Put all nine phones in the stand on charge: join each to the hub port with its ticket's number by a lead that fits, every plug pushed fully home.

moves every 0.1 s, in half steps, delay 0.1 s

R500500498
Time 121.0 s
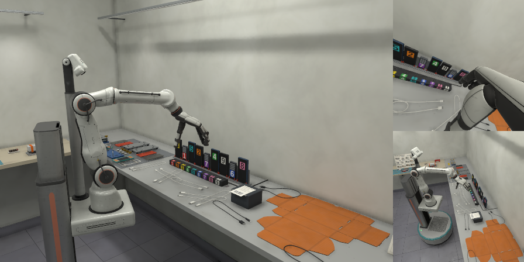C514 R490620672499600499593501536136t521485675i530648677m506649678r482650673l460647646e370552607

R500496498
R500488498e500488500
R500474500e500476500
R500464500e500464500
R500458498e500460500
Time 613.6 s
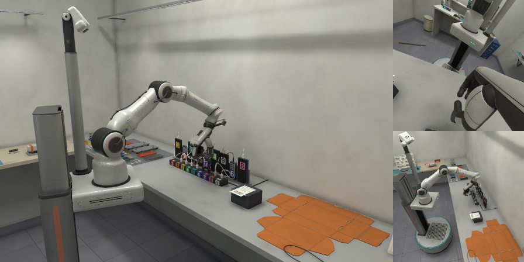C514 R510649677519598491414512450002t524550654i525584657m509562606r486557594l470555585e456542635

R498502488473478496500
R498502490479480495500
R499500494487488496500
R497498496
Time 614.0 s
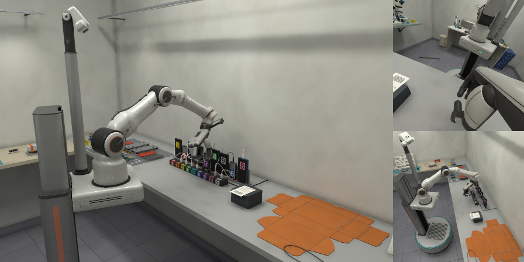C514 R510649675524595478424504435002t524550654i525584657m509562606r486557594l470555585e454549642

hold
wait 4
R497500496
hold
hold
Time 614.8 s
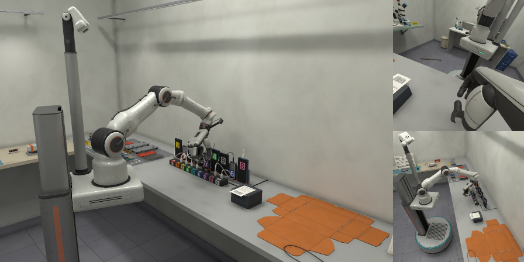C514 R510649675525594477424504435002t524550654i525584657m509562606r486557594l470555585e454549643

hold
R500498498 B500499500
B501495500
B502490500
B502484500
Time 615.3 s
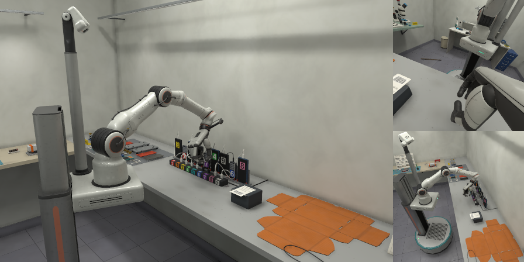C514 R510649674525594477424504435002t524550654i525584657m509562606r486557594l470555585e454549642

B503478500
B504473500
B505468500
B506463499
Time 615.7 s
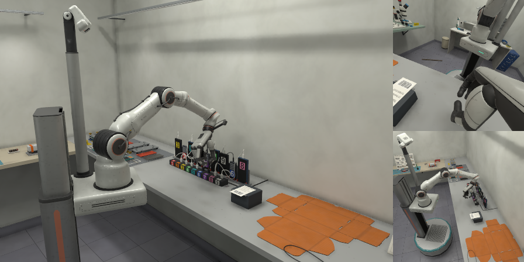C514 R516649665525594477424504435002t524550654i525584657m509562606r486557594l470555585e459549634

B506459499
B507454500
B508450500
B508446499
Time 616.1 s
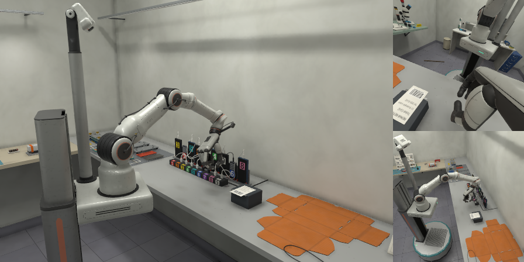C514 R525649648525594477424504435002t524550654i525584657m509562606r486557594l470555585e468549618

B509442499
B509439500
B510436500
B510433499
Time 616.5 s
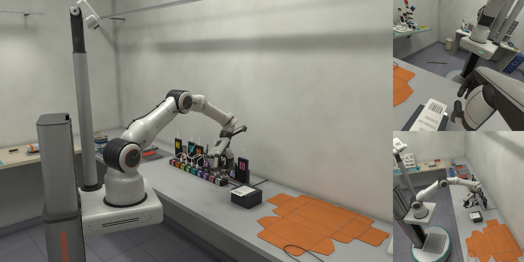C514 R538649625525594477424504435002t524550654i525584657m509562606r486557594l470555585e480549596

B510431499
B511430500
B511428500
B511428499
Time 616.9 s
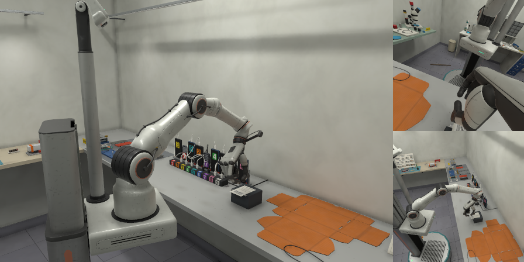C514 R553649598525594477424504435002t524550654i525584657m509562606r486557594l470555585e495549570

B511427499
B511427499
B511428499
B511429500
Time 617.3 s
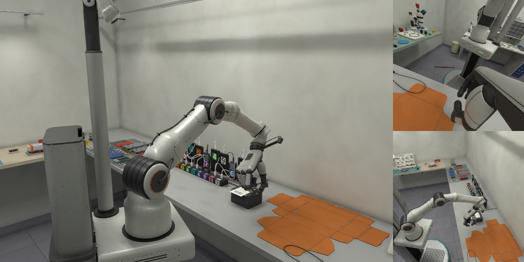C514 R569649570524594477424504435002t524550654i525584657m509562606r486557594l470555585e511549542

B511430500
B511430499
B510432499
B510435500
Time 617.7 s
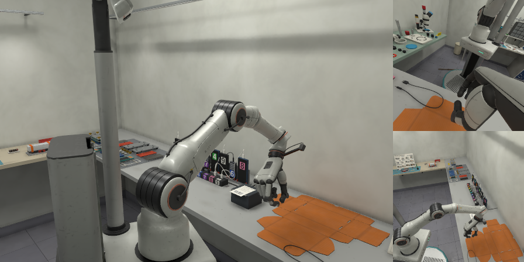C514 R585649543524594477424504436002t524550654i525584657m509562606r486557594l470555585e527549514

B509438500
B509441499
B508445499
B508448500
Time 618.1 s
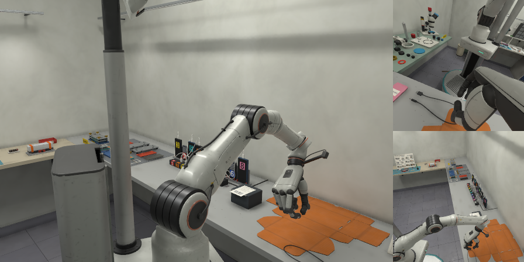C514 R598649519524594477424504436002t524550654i525584657m509562606r486557594l470555585e540549490

B508451500
B507457499
B506461499
B505467500
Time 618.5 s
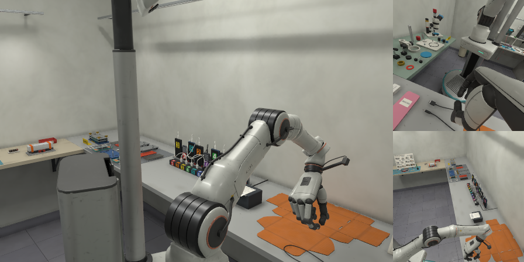C514 R609649501524594477423504436002t524550654i525584657m509562606r486557594l470555585e551549471

B504472500
B503476500
B503482500
B502487500
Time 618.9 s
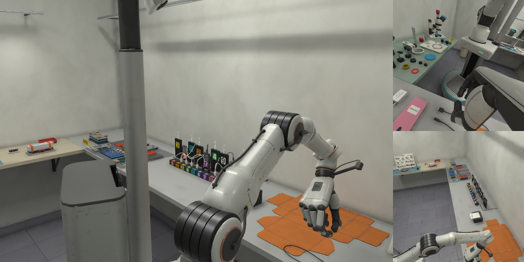C514 R614649490524594477423504436002t524550654i525584657m509562606r486557594l470555585e557549460

B501493500
hold
hold
hold
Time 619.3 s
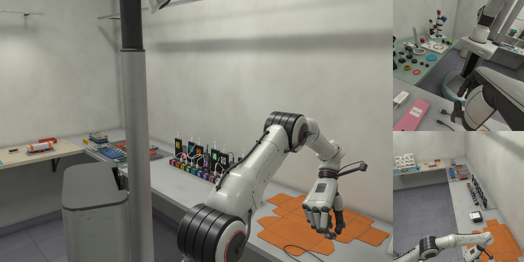C514 R615649488524594477423504436002t524550654i525584657m509562606r486557594l470555585e559549456

hold
R501514496
R505532495
R509552493
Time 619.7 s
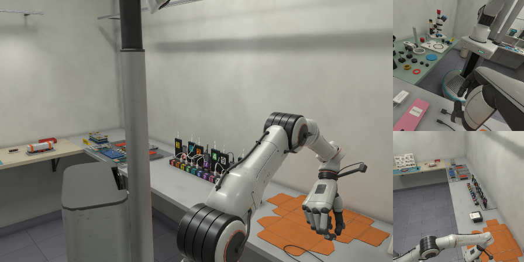C514 R616652488524594476423504436002t524550654i525584657m509562606r486557594l470555585e559550457

R511566492
R513584490502498502500
R513590490
R507580493502498500500
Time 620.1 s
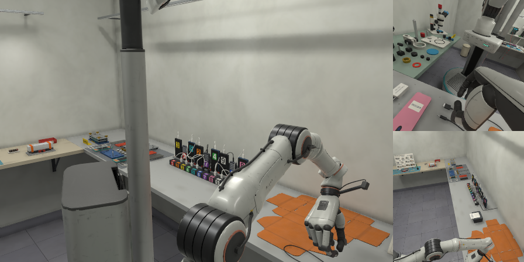C514 R618668487523594477423503436002t524550654i525584657m509562606r486557594l470555585e563559459

R502566498
R500544500
R500526498
R500510498
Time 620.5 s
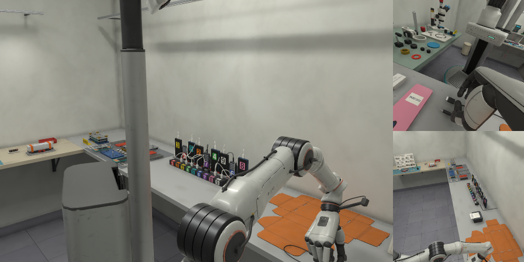C514 R619681486523594477424503435002t524550654i525584657m509562606r486557594l470555585e566568461

R500504498502498500500
hold
hold
hold
hold
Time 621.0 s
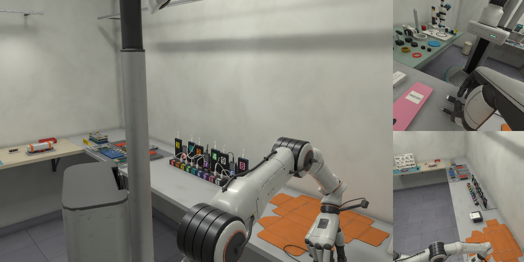C514 R619682486524595478424503435002t524550654i525584657m509562606r486557594l470555585e566569461

hold
R497500496
R495504497500502500500
R493508497
R493508497500502500500
R493508495
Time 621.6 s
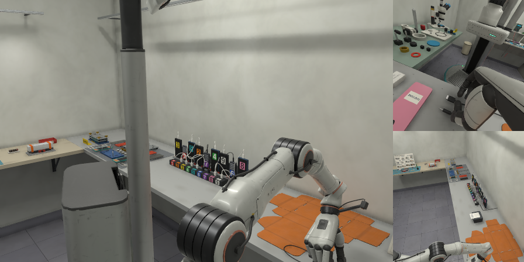C514 R619683486523595477424503435002t524550654i525584657m509562606r486557594l470555585e566569461

R493508495500502500500
R493508495
R493508497500502500500
R495508497
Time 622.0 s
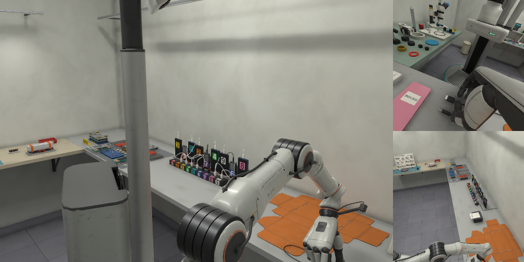C514 R617685485523594477423503436002t524550654i525584657m509562606r486557594l470555585e566570461

R497508496
R498508498
R498508498
R500506498
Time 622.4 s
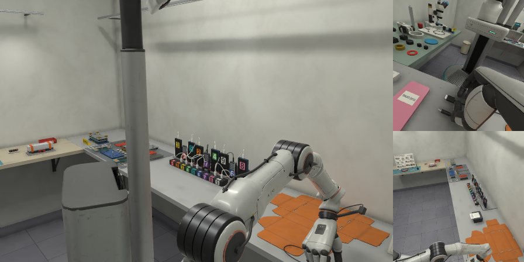C514 R617688485523594476423503437002t524550654i525584657m509562606r486557594l470555585e566571461

R500506498
R500508498
R500498498
R500496498
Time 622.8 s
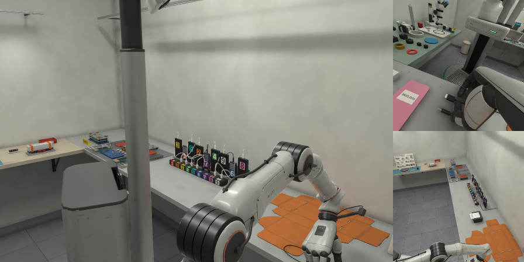C514 R617689485523594476423503437002t524550654i525584656m509562606r486557594l470555585e566572462

hold
hold
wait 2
Rt500502501i500496500
Rt500503501i500495500
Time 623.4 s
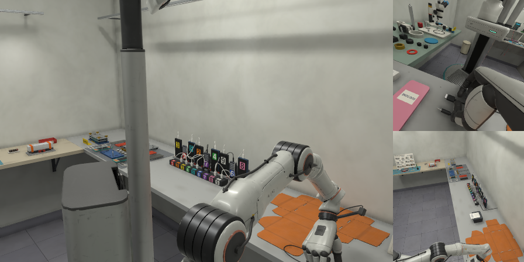C514 R617689485523594477423503437002t524550654i525584657m509562606r486557594l470555585e566572462

Rt500504500i501495500
Rt500504500i501494500
Rt500504500i501494500
Rt500504500
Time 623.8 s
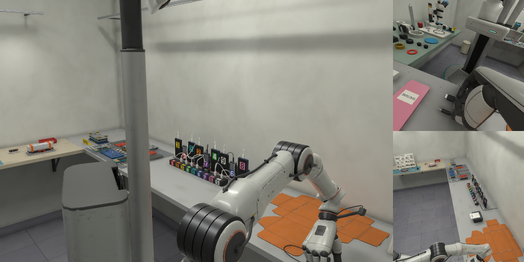C514 R617689485523594477423503437000t524554655i526578657m509562606r486557594l470555585e566572461

Rt500504499
Rt500501498i500497498
Rt501504498i501495497m500500497r500500497l500500497
Rt501504498i501494497m500499495r500500496l501500496
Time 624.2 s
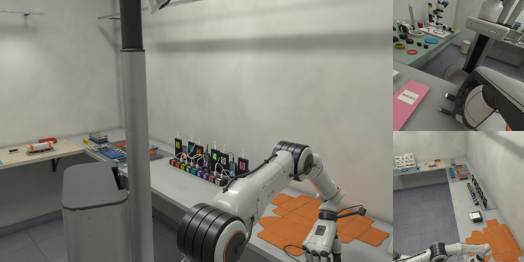C514 R617689485523594477423503437000t524556655i527575657m509562606r486557594l470555585e566572461

Rt501505497i501494497r500500496
Rt501504498i501495498m500500495r500500496l501501496
Rm500500495r500500496
R500492498m500500496r500501496l501501497
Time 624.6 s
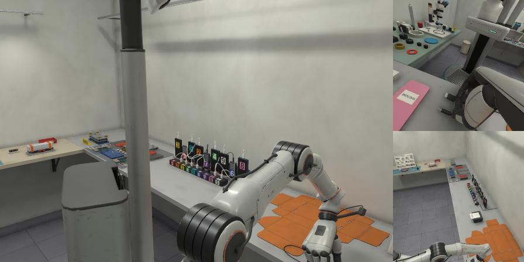C514 R617689485523594477423503437000t524555655i527573657m509561600r486557589l470556580e566572461

R500476498m500500496r500501496l500501497
R498454498502504498500m500500496r500501496l500501497
R497428496506508497500
R499406496509514494500t500506497i500495497m500501497r499501497l500501497
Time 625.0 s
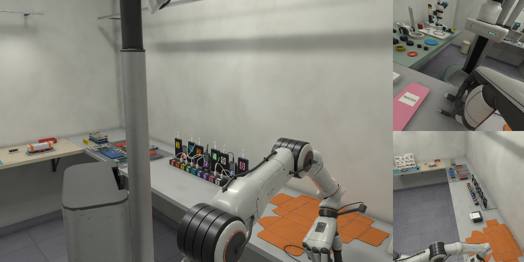C514 R617684485524594477422504437000t525555655i527573657m509562594r486558583l470557576e565568461

R499388496517524491500t501507497i501494496m500501497r499502498
R499376496520534487500t501508496i501493496m500501497r499502498l500501498
R499374496524538486500m500501498l500501499
R500374498526540486500t501509496i502491495r500502499
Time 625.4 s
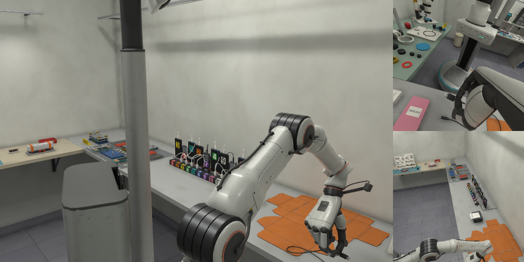C514 R617661486528595483414517452000t524556655i527573657m510563590r486560581l469559573e561547452

R499376496526540486500t501510495
R499378496526538486500r500501499
R499380494528538485500
R499378496530538485500
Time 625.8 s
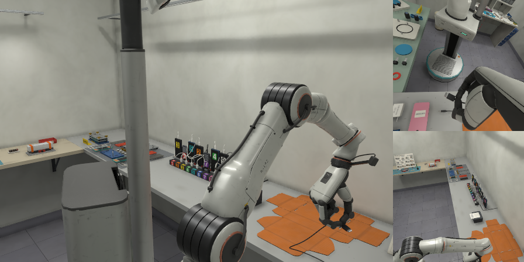C514 R618635486536593493408534483000t524556655i527573657m510564589r486561580l469559572e552526438

R499378496530536487500
R495378497530536487500
R490382500530536487500
R481380507533536489500
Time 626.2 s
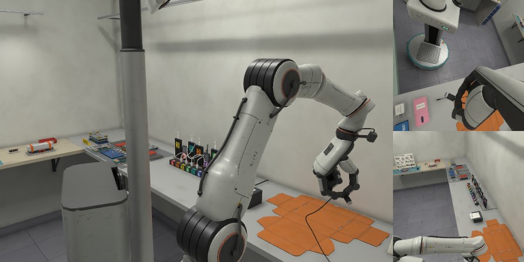C514 R618609486545589502412544518000t524556655i527573657m510564589r486561579l469559572e539512423

R470386515533532491500
R456396527536530494500
R438404540536530500500
R423418551535526505500
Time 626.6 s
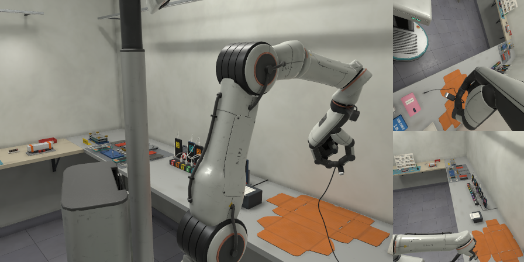C514 R612584491554584511425542551000t524556655i527573657m510564589r486561579l469559572e523505410

R411436563534520509500
R400452571530516513500
R398468571527510518500
R400478571523506519500
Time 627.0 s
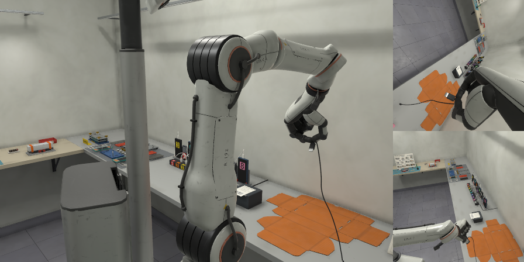C514 R593569505552583521434523571000t524556655i527573657m510564589r486561579l469559572e510503400

R413488562517502520500
R427494552513500516500
R445500539510500513500
R462502526508500511500
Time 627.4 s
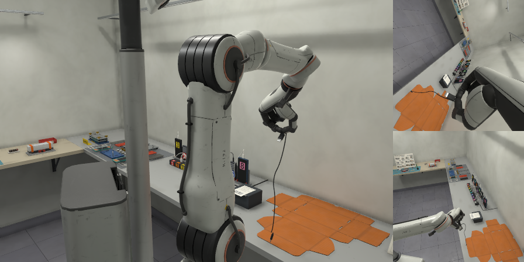C514 R574566519542586530435505576000t524556655i527573657m510564589r486561579l469559572e507503397

R482500513
hold
Rt501507497i501494496
Rt500505498i500495497
